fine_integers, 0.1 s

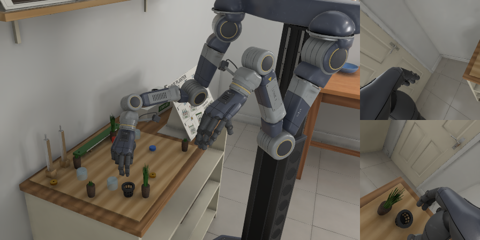R 530 -184 124, -1 -1 -100, 69 72 -1, 58, tips 15 10 124, 24 83 125, 6 83 126, -10 40 66, -21 39 60. L 429 146 384, 0 0 -100, -100 0 0, 96, tips 15 12 123, 21 -106 124, 4 -106 125, -13 -107 122, -28 -104 102. Base. Camera 1003 730 835, -54 -71 -45, -81 59 5
53021,-18447,12357,-11730,-29097,118,5846,1456,980,12417,2359,8317,12541,588,8335,12553,-979,4015,6594,-2129,3883,5967,42874,14582,38436,22211,-22208,-25,9600,1502,1198,12309,2112,-10566,12424,401,-10620,12530,-1256,-10690,12154,-2817,-10436,10223,0,0,0

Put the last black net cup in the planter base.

53250,-17980,11910,-11396,-29299,-11,5885,1462,986,12419,2352,8259,12540,585,8349,12555,-985,4019,6543,-2063,3894,5916,42897,14575,38423,22208,-22208,-26,9600,1501,1198,12309,2112,-10566,12424,401,-10620,12530,-1257,-10690,12154,-2817,-10436,10223,1,-4,0
